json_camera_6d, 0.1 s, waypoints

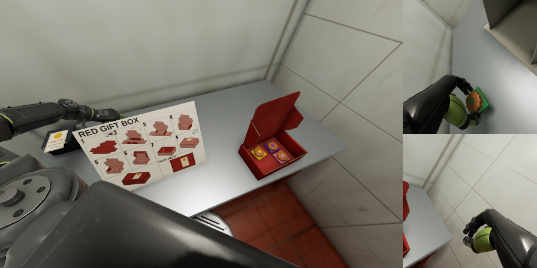R 527 10 316, 24 28 93, 53 -84 11, 3, tips 15 38 125, 24 56 126, 6 55 126, -10 40 66, -21 39 59. L -444 -37 720, -10 47 88, -84 43 -33, 53, tips 15 -13 125, 24 -81 126, 7 -80 125, -10 -41 58, -21 -41 52. Base. Head 21 53. Camera 1407, 0 -60 -80
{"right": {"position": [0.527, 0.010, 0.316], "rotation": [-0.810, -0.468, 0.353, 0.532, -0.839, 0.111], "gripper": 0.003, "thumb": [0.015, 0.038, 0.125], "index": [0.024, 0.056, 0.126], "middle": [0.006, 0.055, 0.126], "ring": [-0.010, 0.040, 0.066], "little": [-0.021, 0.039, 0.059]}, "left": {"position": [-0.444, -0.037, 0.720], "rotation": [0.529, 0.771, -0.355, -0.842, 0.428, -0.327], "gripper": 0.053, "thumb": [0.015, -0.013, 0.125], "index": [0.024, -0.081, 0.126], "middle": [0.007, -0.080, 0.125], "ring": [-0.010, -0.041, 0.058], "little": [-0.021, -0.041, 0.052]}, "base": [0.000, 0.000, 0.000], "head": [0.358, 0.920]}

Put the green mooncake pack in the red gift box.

{"right": {"position": [0.527, 0.011, 0.315], "rotation": [-0.810, -0.469, 0.351, 0.533, -0.839, 0.111], "gripper": 0.003, "thumb": [0.015, 0.038, 0.124], "index": [0.024, 0.055, 0.125], "middle": [0.007, 0.055, 0.126], "ring": [-0.010, 0.040, 0.065], "little": [-0.021, 0.039, 0.058]}, "left": {"position": [-0.442, -0.053, 0.700], "rotation": [0.522, 0.774, -0.358, -0.847, 0.422, -0.323], "gripper": 0.039, "thumb": [0.017, -0.033, 0.122], "index": [0.023, -0.070, 0.125], "middle": [0.006, -0.070, 0.123], "ring": [-0.010, -0.041, 0.057], "little": [-0.021, -0.040, 0.053]}, "base": [0.000, 0.000, 0.000], "head": [0.345, 0.920]}
